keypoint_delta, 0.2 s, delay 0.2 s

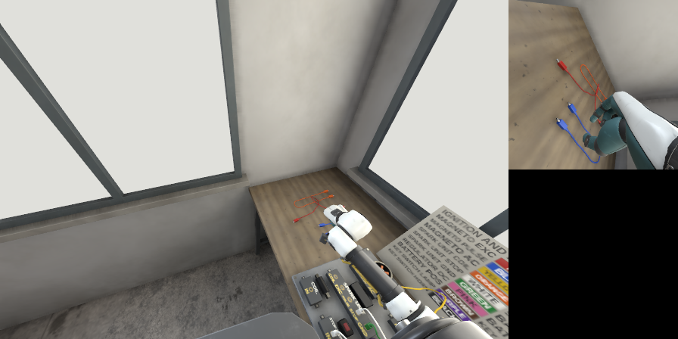R 340 650 419, 41 90 14, -32 0 95, 13, tips 15 27 124, 15 67 126, 6 44 74, -10 40 66, -21 39 59. Base. Camera 738, -1 63 77, 100 1 0

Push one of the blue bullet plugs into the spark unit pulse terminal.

R507531505476509492482510484t500500500i500500500m500500500r500500500l501500500 B500500500
